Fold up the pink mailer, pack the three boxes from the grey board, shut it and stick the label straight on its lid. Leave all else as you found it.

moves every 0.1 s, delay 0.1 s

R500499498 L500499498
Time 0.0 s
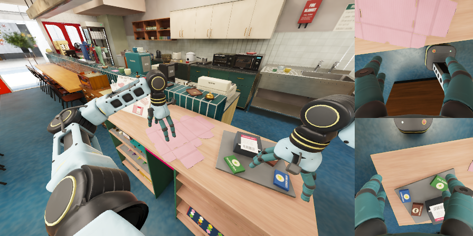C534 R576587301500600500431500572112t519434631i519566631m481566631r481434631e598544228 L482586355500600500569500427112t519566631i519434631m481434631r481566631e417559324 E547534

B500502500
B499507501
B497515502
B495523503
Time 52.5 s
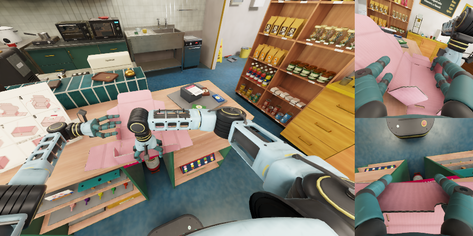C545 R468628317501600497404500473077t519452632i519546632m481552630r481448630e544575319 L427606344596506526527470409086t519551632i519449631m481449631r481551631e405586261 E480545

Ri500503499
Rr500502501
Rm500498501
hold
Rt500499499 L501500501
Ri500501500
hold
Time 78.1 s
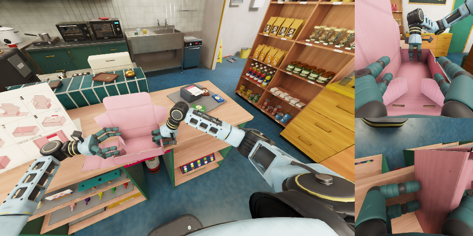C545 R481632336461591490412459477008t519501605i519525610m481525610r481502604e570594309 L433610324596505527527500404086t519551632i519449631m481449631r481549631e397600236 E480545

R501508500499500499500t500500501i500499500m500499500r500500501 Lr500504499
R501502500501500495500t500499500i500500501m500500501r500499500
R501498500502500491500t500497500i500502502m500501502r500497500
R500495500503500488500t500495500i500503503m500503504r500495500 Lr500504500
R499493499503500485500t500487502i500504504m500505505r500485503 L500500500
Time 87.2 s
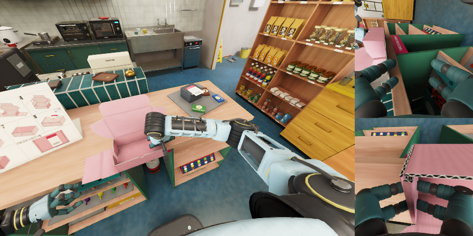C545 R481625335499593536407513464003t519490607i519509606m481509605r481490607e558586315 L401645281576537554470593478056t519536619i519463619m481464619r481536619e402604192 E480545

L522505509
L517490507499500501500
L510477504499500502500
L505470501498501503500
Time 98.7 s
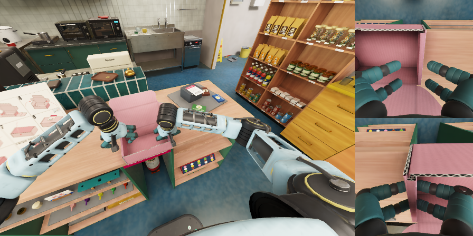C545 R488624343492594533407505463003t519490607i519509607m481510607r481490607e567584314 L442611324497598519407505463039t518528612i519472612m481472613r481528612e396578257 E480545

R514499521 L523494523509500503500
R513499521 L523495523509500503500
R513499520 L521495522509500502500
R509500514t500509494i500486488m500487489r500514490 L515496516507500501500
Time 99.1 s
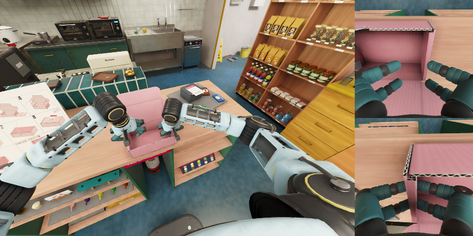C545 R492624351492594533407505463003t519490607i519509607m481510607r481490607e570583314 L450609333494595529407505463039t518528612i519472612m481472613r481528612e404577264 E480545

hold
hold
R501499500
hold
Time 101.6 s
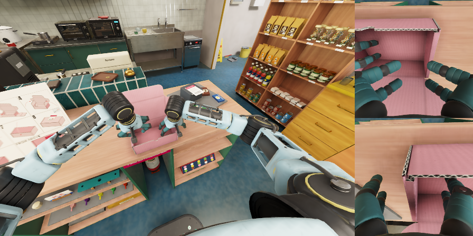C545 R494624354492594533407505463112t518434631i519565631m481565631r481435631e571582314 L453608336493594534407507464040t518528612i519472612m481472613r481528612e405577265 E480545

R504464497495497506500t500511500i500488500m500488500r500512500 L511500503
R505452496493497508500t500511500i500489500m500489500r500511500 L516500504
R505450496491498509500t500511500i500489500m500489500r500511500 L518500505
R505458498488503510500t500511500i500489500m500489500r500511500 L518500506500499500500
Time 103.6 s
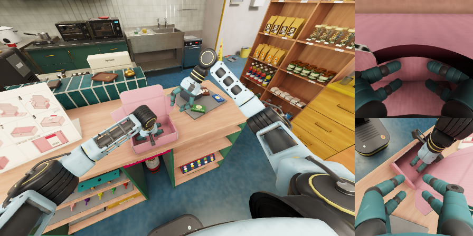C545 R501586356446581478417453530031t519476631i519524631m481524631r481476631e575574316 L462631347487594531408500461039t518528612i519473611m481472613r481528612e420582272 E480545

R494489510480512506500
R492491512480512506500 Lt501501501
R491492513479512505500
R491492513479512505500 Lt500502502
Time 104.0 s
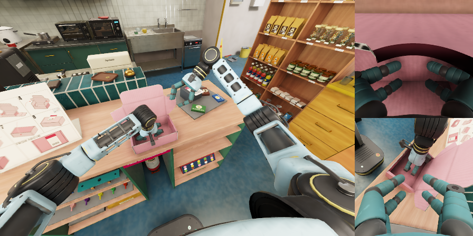C545 R499581360435569468427457554032t519476631i519524631m481524631r481476631e570574318 L462631347487594531408500461038t519527611i519473611m481472613r481528612e420582272 E480545

R490493513479512505500 Li500497503
R490493513480512505500 Lt499503503
R490492513480512505500
R490492513480512505500
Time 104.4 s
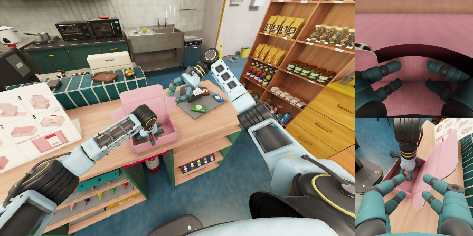C545 R497579364428559462436467569032t519476631i519524631m481524631r481476631e566573319 L462631347487594531408500461038t519527612i519473612m481472613r481528612e420582272 E480545

R491493513479512505500 Lt500504502i500496503
R490493512479512505500
R491493512479512505500 Lt500504503
R490493512479512505500
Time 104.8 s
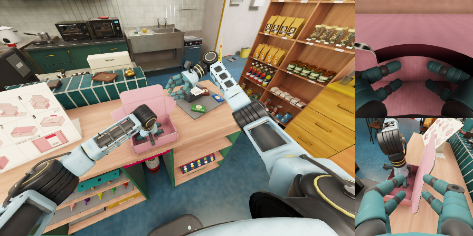C545 R493576369419544460449483584032t519476631i519524631m481524631r481476631e560571320 L462630347487594531408500461039t518528612i519473612m481472613r481528612e420582272 E480545

R491493512480511505500 Li500495504
R493495509486508503500
R496496505492505502500
L499507499
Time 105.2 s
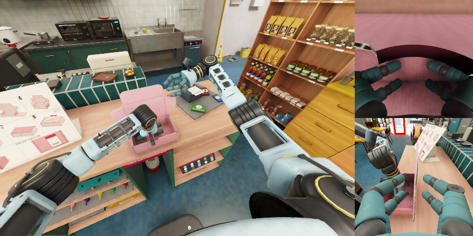C545 R491574372414532461458498591032t519476631i519524631m481524631r481476631e558570321 L462630347487594531408500461038t519527612i519473612m481472613r481528612e420582272 E480545

Lt500505503
R499500499 Li500494504
hold
hold
R487500494i500499500m500499500r500501500
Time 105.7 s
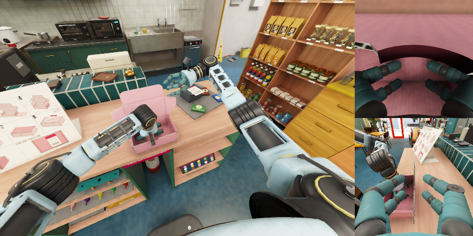C545 R491573373413531462460500592032t519476631i519524631m481524631r481476631e558570321 L463630347487594531408500461038t519528612i519473612m481472613r481528612e420582272 E480545

R476500488501501500500t500504499i500493498m500492498r500508498 Li500493503
R469500484504501501500t500504500i500496500m500495500r500505500e502515495
R470500483508501503500t500507500i500493500m500494500r500507500
R479500485513500506500t500509498i500487496m500486496r500514496 Li500492503
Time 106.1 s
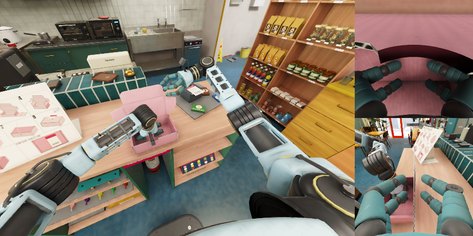C545 R485574370412531463461499592025t519479630i519520630m481519630r481481630e558573320 L463630347487594530408500461038t519528613i519473612m481472613r481528612e420582272 E480545

R489500487518500508500t500503500i500497500m500497500r500503500 Lt500506502
R497501490521500510500t500503501i500498501m500497501r500502501
R500502491523500510500i500500502r500499502 Li500492504
R501502491524500510500t500500501i500500501m500499500r500501500 Lt500506503
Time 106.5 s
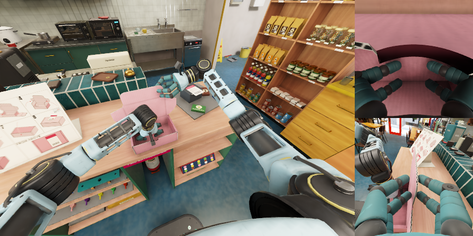C545 R480574366410530470462477590013t519485631i519514630m481513630r481487630e563581316 L463631347487594530408500461039t519528612i519473612m481472613r481528612e420582272 E480545

R502503492524500510500t500508496i500487494m500487494r500514494 Li500491504
R502503492524500510500t500515492i500476487m500477487r500524487
R502504493524499510500t500513493i500478488m500480489r500522488 Li500490504
R502505494524499510500t500505498i500483492m500489494r500519490
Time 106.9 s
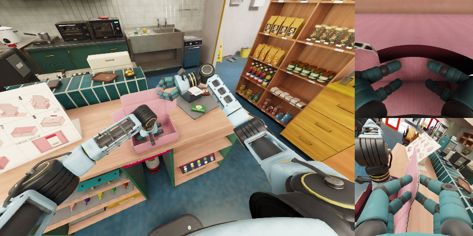C545 R481575364407527477466453582001t519493627i519511629m481504627r481489630e566586314 L463631347487594531408500461039t519528612i519473612m481472613r481528612e420582272 E480545

R502506495524500510500t500497502i500491496m500497499r500511495
R502507495524500510500r500512495 L499507499
R502508495524500510500 Li500491504
R501508496524500510500r500512495e507515487
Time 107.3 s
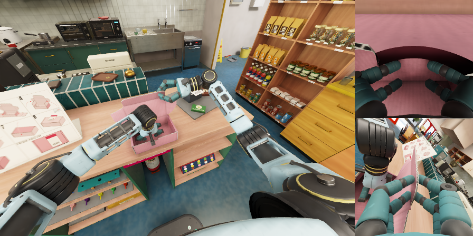C545 R482576362404522483473430566001t519494628i519511629m481504627r481489630e569592310 L462631347487594531408500461040t519528612i519472612m481472613r481528612e420582272 E480545

R501509497524500510500
R501509497524499509500i500491496m500496498r500511495
R500508498518499507500m500496498
hold
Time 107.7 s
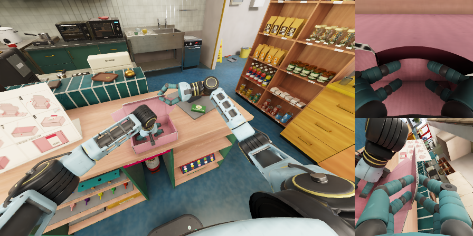C545 R482577361402515488481413546002t519493628i519511629m481505628r481490630e571597306 L462631347487594531408500461040t519528612i519472612m481472613r481528612e420582272 E480545

hold
R499502500501500500500
hold
hold
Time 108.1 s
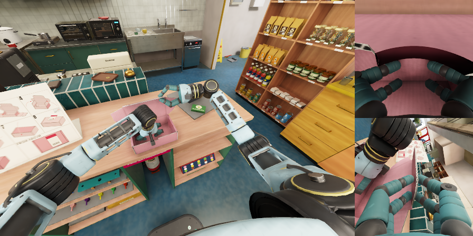C545 R482578360401512489485409538002t519493628i519511629m481505628r481490629e571598304 L462631347487594531408500461040t519528612i519472612m481472613r481528612e420582272 E480545

R499502501i500491496
hold
Li500490504
R499500500500500500500 L499500500500500500500
hold
Li500491504
Ri500491496
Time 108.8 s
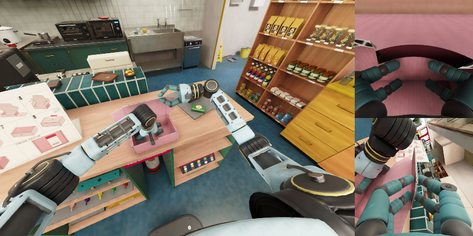C545 R482578360401512489485409538001t519493628i519510629m481505627r481490629e571598304 L462630347487594530408500461044t519530614i519470614m481472613r481528612e420582272 E480545

Rm500495498
Rt500501499i500491496r500511495 Lt500503501
R500503499503500501500 L500506499t500498500i500503500m500503499r500497499
R500505499506500502500 L500510499502499501500t500495498i500508497m500507497r500493497
R500508499512500504500i500490496m500494497r500512495 L500511499t500493497i500511496m500509496r500491496
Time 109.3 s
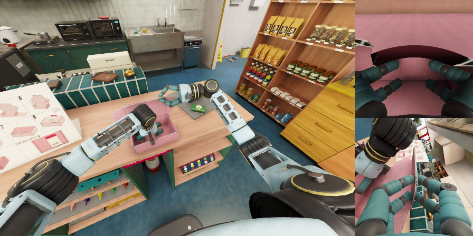C545 R482578360401512489485409537000t519493627i519510629m481505627r481490629e572598304 L462630347487594530408500461046t519531615i519469615m481472613r481527612e420582272 E480545

R499509499517500506500i500489495m500493496r500513494 Lt500493497i500510496r500494498
R499510499521500508500 Li500505497m500501499r500499500
R499511499523500509500t500501499 Lt500498500i500499500m500497501r500503502
R499511499524500510500t500502499m500491496 Lt500501501m500495502r500505502
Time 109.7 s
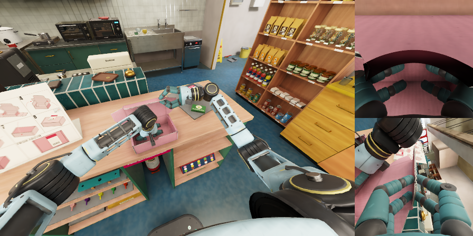C545 R483580360401508491490403523000t519493627i519509628m481506627r481491629e571601302 L462631347486594531408499460031t519525610i519478610m481480609r481520609e420583272 E480545

R499511500524500510500t500503499i500489495m500490495r500513494 Lt500502502i500496502
R499511500524500510500t500504499i500487494m500488494r500514493 Li500495503m500497502r500504502
R499511500524500510500 Lt500503503m500497501r500503501
R499511501524500510500t500503499i500489495r500512494
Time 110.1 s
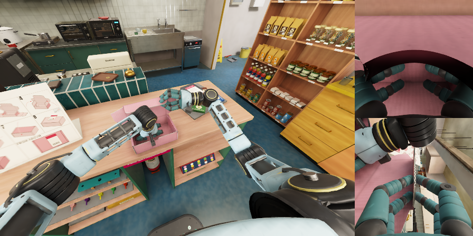C545 R483583360400498492503400493000t519494627i519508628m481506627r481492629e567606297 L462631347486594531408499460030t519525609i519479609m481475611r481525612e420583272 E480545

R499511501524500510500t500502499i500491496m500490496r500511495 Li500494503
R498510502524500509500i500492496m500491496r500510495
R498511502524500509500t500501500i500492497m500492497r500509496 Lr500501500
R498509502520500508500i500493497r500508496
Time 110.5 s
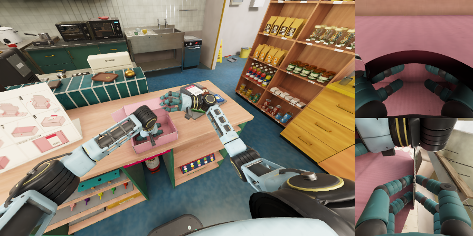C545 R483585360401490490513405471000t519493627i519508628m481507628r481492629e564608296 L462631347486594531408499460031t518525610i519478609m481473612r481527612e420583272 E480545

R498507501514500506500t500501500m500493497r500507497
R500504501504500502500t500500499i500494497r500506497 Lm500499501
R503500501494500497500i500495498r500505498
R506498502487499494500t500501500i500498499m500497499r500502499
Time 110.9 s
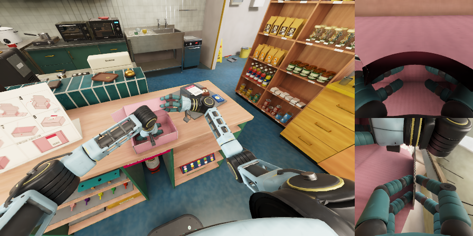C545 R482586360402485488519413455000t518493628i519509629m481507628r481493629e561609296 L462631347486594531408499460032t518525610i519477609m481473612r481527612e420583272 E480545

R509496502483499492500t500500501i500501500m500501500r500499500
R517495504482500492500t500498501i500502500m500502500r500498500e520493504
R526494507481500492500t500499500i500499500m500499499r500500499e524491505
R535494510481500492500t500498500i500499499m500500499r500498500e526488506
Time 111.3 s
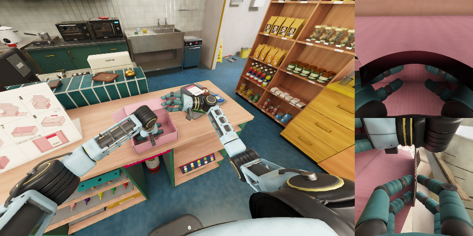C545 R486585361401491490511405472005t518492628i519513630m481510629r481491629e567607296 L463631347486594531408500460032t518525610i519477609m481472613r481527612e421583272 E480545

R542494513481500493500t500494501i500503500m500505500r500492501e526486507
R548494516483500493500t500479502i500519500m500520502r500478502
R551493518484500493500t500471503i500531501m500532502r500468502
R541500520490498491500t500473502i500526501m500528502r500473501
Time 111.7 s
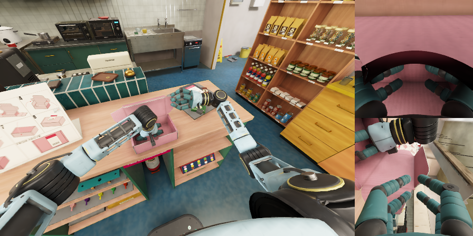C545 R497584364400497491504401490018t518484629i519518630m481516629r481483630e573604298 L462631347486594531408499460032t518525610i519477609m481472613r481527612e420583272 E480545

R525511521497496487500
R511520522503494483500
R503525522507492481500t500497500i500503500r500496500
R500527522508492480500
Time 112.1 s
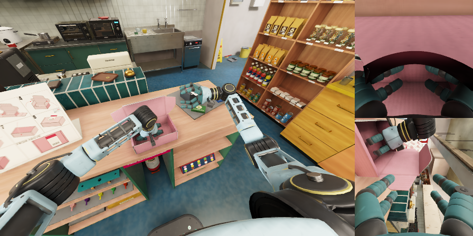C545 R507586371401508488492400496069t518457632i519543631m481542631r481458631e576596304 L462631347486594531408499460032t518525610i519477609m481472613r481527612e420583272 E480545

R500527522508492480500
R498526522509494480500
R496525523510496480500m500501500
R493523523511499480500
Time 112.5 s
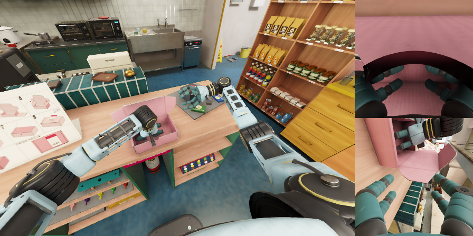C545 R508596378407530481472405486072t518456632i519544631m481543631r481456631e570586313 L462631347486594531408499460032t518525610i519477609m481472613r481527612e420583272 E480545

R492523524513502480500
R490522523513503481500
R488522520513504482500
R482520511511503483500
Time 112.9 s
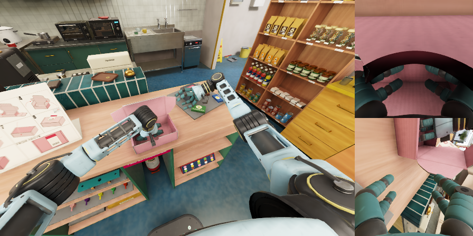C545 R506604386415551486453415474072t518456632i519544631m481544631r481456631e563578318 L462631347486594531408499460032t518525610i519477609m481472613r481527612e420583272 E480545

R476519499508503485500
R478514493505503489500
R485509493
hold
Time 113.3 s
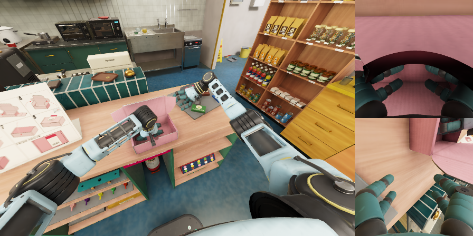C545 R500610388425566494439427468072t518456632i519544631m481544631r481456631e562580317 L462631347486594531408499460032t518525610i519477609m481472613r481527612e420583272 E480545

hold
hold
hold
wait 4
R501501498500498500500
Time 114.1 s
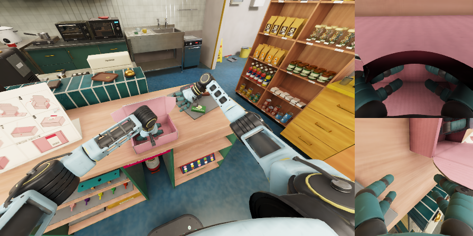C545 R498611387426567495437429468072t518456632i519544631m481544631r481456631e562581317 L462631347486594531408499460032t518525610i519477609m481472613r481527612e420583272 E480545

R503501496500497500500
R505501492500498500500i500501500
R507501488499501500500
R507501485499503501500
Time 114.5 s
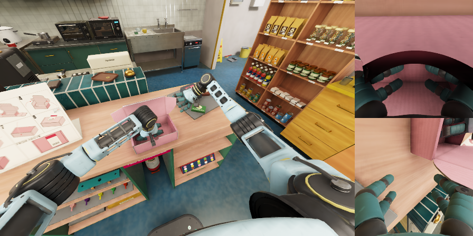C545 R499612386426567494438429467072t518456632i519544631m481544631r481456631e563581316 L463631347486594531408499460032t518525610i519477609m481472613r481527612e420583272 E480545

R507501482499504501500
R506500477498506501500e530515485
R504497472497507500500e531514483
R500493469495505499500
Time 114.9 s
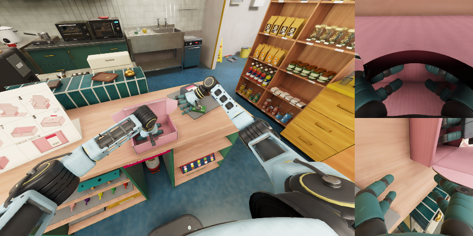C545 R502612380426567497436428472072t518456632i519544631m481544631r481456631e570586312 L463631347486594531408499460032t518525610i519477609m481472613r481527612e420583272 E480545

R496489469495502499500
R492486473495500498500
R489484476495499498500
R491486475i500507500
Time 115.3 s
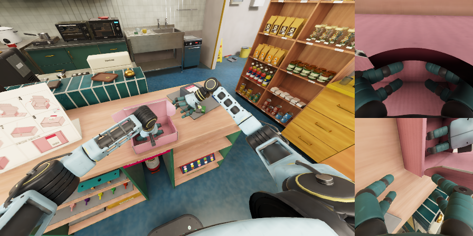C545 R500609371427568497434428478068t518456632i519540631m481544631r481456631e577589308 L462631347486594531408499460033t518525610i519476609m481472613r481527612e420583272 E480545

R493489472497500499500
R495491469i500508499
R494493469498500500500i500508499
R486491476
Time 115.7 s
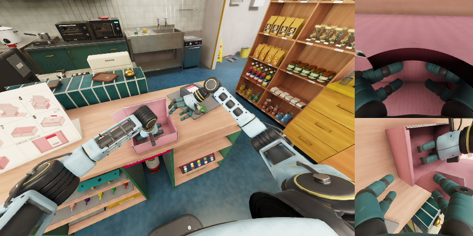C545 R499605362428569495433428480072t518456632i519544631m481544631r481456631e580590307 L462631347486594531408499460033t518525610i519476609m481472613r481527612e420583272 E480545

R478491485499499500500
R470493495i500499500
R466496502i500497501m500505500
R470498509i500496501m500506500
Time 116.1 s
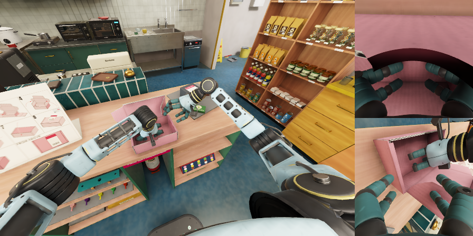C545 R491602358428569494434428480075t518456632i519547631m481541631r481456631e578591308 L462631347486594531408499460033t518525610i519476609m481472613r481527612e420583272 E480545

R477499512m500506499
R483499514m500506499
R487500513i500499500
R491500509
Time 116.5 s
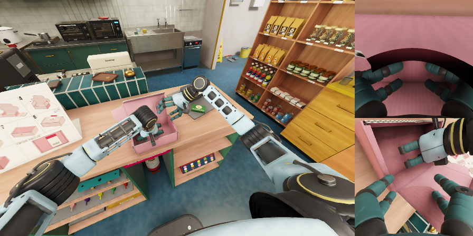C545 R485602362428569493434428480073t518456632i519545631m481545631r481456631e571589311 L463631347486594531408499460033t518525610i519476609m481472613r481527612e420583272 E480545

R495500503
R504499492
R513499481
R523499475
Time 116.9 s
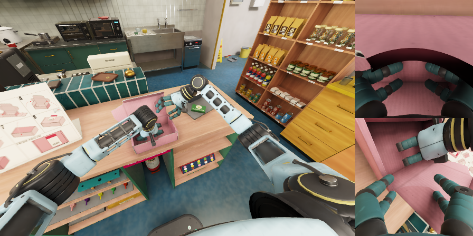C545 R485602362428569494434428480072t518456632i519544631m481546631r481456631e571589311 L463631347486594531408500460033t518525610i519476609m481472613r481527612e420583272 E480545

R529499474m500500501
R533499475
R533500478500499499500m500499501 L499505500
R529500488505495497500m500499500 L500495498501499500500
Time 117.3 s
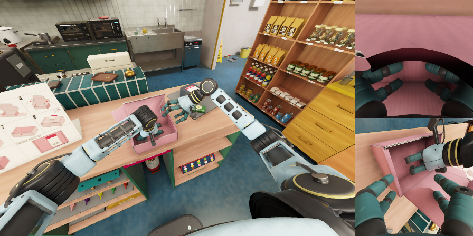C545 R494601354427568494434428480072t518456632i519544631m481546631r481456631e581591306 L462631347486594531408499460033t518525610i519476609m481472613r481527612e420583272 E480545

R522500498510490494500m500498500 L501483496501498500500t500503503i500496503r500501501
R517500505513487493500 L503466491502499499500t500505505i500494506m500497503r500503504
R513500506513488493500 L503450484503500497500t500505504i500494504m500495503r500505504
R509499504509491495500 L504440479503501495500t500512513i500484517m500485517r500515517
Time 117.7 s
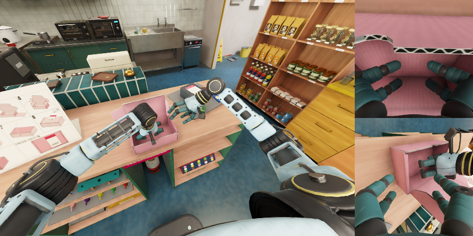C545 R501602353432573495432434467072t518456632i519544631m481545631r481456631e587589302 L463625345486594532409500459042t519529614i519471614m481471614r481529614e420582271 E480545

R503500501506495496500t500505500i500495500m500495500r500505500 L499439476502502493500t500512516i500489516m500489516r500511516
R494500497505499494500t500511500i500489500m500489500r500511500 L481453474502503488500t500508512r500507511
R484501494506501491500i500489500m500489500r500511500 L460471472501505483500t500505506i500495505m500495505r500505505
R473502490509503486500t500501500i500497500m500497500r500503500 L443484470501506479500
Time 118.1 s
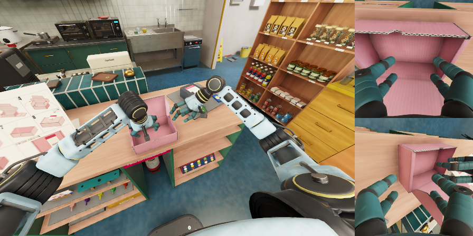C545 R502602354436577497431441458059t518463632i519538631m481539631r481462632e586588304 L461608338496594535408510462067t518542630i519459630m481459630r481541630e412578270 E480545

R466502487511504483500t500510498i500484497m500484497r500516497 L434490469501506477500
R462503485513504480500t500503499i500496499m500496499r500504499 L433493471502506476500
R462503485513505480500t500513497i500482496m500482496r500518496 L436495475502506476500
R462502485514505480500t500499501i500503501m500503501r500497501 L440498485504505476500
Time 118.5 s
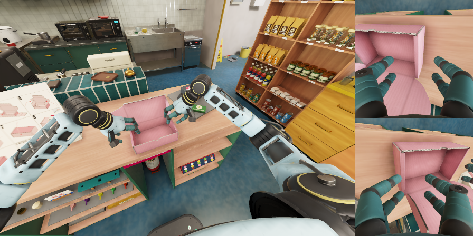C545 R493604350452587508420460455041t518470630i519528630m481528630r481472630e580587308 L443605329522591536412534468073t518544631i519455631m481455631r481545631e395582252 E480545

R463503485514505480500t500497501i500505501r500495501 L444501496506504477500
R464507488513504481500 L446503505508502477500
R467514492511504483500 L449505512509501478500
R472526499508503487500 L454506526511499479500
